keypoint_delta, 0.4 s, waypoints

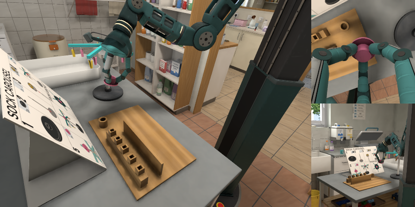R -135 269 548, -22 97 -5, 26 11 96, 24, tips 0 -20 152, 17 10 152, -18 10 152. Base. Camera 449, 5 56 83, 100 -9 0

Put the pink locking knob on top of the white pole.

R484415572477493514464490488t500509497i488494494m512494494 B500500500
